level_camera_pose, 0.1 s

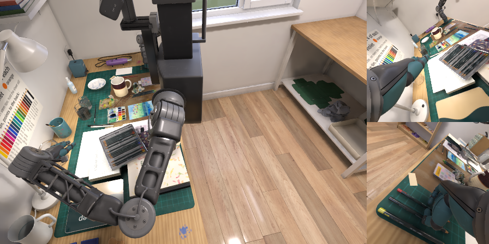R -315 922 1429, -3 99 15, 19 15 -97, 6, tips 17 32 107, 18 62 108, 7 44 74, -10 40 66. L -490 687 405, 1 100 0, 34 0 -94, 30, tips 56 -104 74, 27 -143 97, 4 -154 102, -18 -145 98. Base. Camera 1678, -3 75 67, 100 5 0
R421730607497599515519515403006t500500500i500500500m500500500r500500500 L378672351501600500534500406030t500500500i500500500m500500500r500500500 B500500500

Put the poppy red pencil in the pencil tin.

R421732607497599515519515403006 Lm500500499
